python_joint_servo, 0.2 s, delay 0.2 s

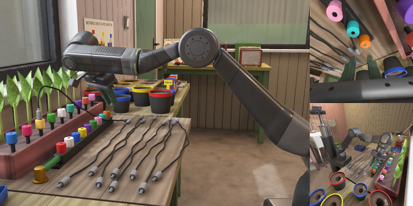R joints 15 57 30 -28 104 -66, 647 -326 85, -31 -38 -87, 73 -68 3, 24. Torso joints 227. Base. Camera 522 716 314, -2 -98 -22, -100 2 0
arm.servo_j([0.270, 0.999, 0.517, -0.481, 1.821, -1.154])
arm.gripper.move(0.024)
torso.move(0.227)
base.move(0.000, 0.000, 0.000)

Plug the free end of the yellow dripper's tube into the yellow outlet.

arm.servo_j([0.290, 1.028, 0.578, -0.532, 1.766, -1.186])
